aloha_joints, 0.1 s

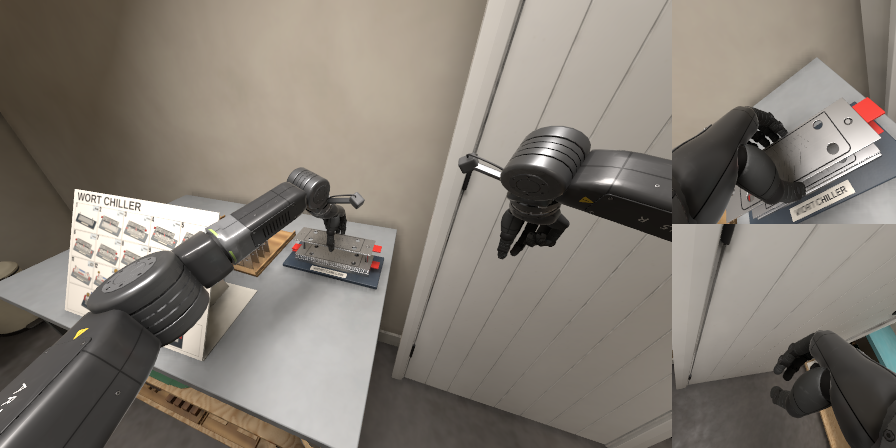R joints 130 51 -100 98 -109 104 -84, 569 -340 192, 0 0 -100, 56 -83 0, 15, tips 15 32 124, 24 62 125, 6 62 125, -10 41 66, -21 39 59. L joints 101 6 -73 48 66 -66 23, 738 5 97, -2 -5 -100, -94 33 1, 65, tips 15 -7 125, 21 -87 126, 4 -87 125, -13 -87 122, -27 -84 109. Torso joints 140. Base. Head 1 18. Camera 210 -1 475, 85 1 -53, 1 -100 0
[1.771, 0.109, -1.270, 0.831, 1.153, -1.147, 0.397, 0.68, 0.015, -0.007, 0.125, 0.021, -0.087, 0.126, 0.004, -0.087, 0.125, -0.013, -0.087, 0.122, -0.027, -0.084, 0.109, 2.270, 0.889, -1.753, 1.711, -1.908, 1.815, -1.472, 0.15, 0.015, 0.032, 0.124, 0.024, 0.062, 0.125, 0.006, 0.062, 0.125, -0.010, 0.041, 0.066, -0.021, 0.039, 0.059, 0.140, 0.000, 0.000, 0.000, 0.011, 0.320]

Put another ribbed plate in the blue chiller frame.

[1.765, 0.107, -1.271, 0.827, 1.151, -1.142, 0.396, 0.52, 0.015, -0.026, 0.124, 0.021, -0.077, 0.126, 0.004, -0.080, 0.125, -0.013, -0.084, 0.122, -0.027, -0.084, 0.109, 2.270, 0.889, -1.753, 1.711, -1.908, 1.815, -1.472, 0.16, 0.015, 0.032, 0.124, 0.024, 0.062, 0.126, 0.006, 0.062, 0.125, -0.010, 0.041, 0.066, -0.022, 0.039, 0.058, 0.140, 0.000, 0.000, 0.000, 0.011, 0.320]
